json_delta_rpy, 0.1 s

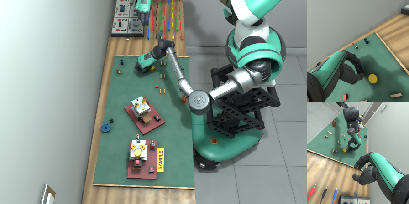R 551 -182 193, 0 0 -100, 22 97 0, 19, tips 15 30 124, 24 64 125, 6 64 125, -10 40 66, -22 39 59. L 556 34 52, 1 -9 -100, -99 -12 0, 24, tips 15 -27 124, 24 -66 125, 7 -66 125, -9 -41 58, -21 -40 53. Base. Camera 484 1014 1157, 2 -57 -82, -100 -2 0

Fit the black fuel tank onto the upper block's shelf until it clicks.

{"left": {"position": {"x": -1.9, "y": 16.3, "z": 14.2}, "rotation": {"roll": 0.0, "pitch": -0.1, "yaw": 0.9}, "grip": 0.10}}
